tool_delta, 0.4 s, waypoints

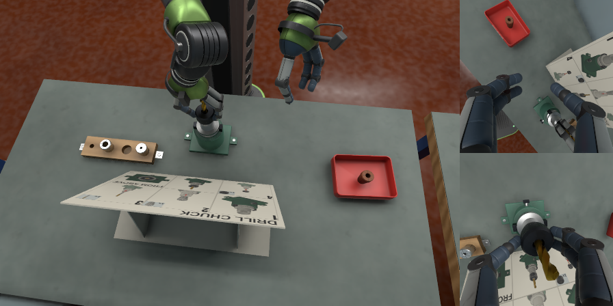R -84 602 359, 21 98 -3, 97 -21 -11, 43, tips 0 -31 145, 12 29 146, -12 29 146. L 131 488 344, 12 90 -43, -70 -23 -67, 45, tips 0 32 145, 12 -30 146, -12 -30 146. Base. Camera 762, -3 93 38, 100 3 0

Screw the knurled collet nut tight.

R503501500500476613486t500513497i500492498m500492498 L500499500501499501499t500500500i500500500m500500500 B500500500
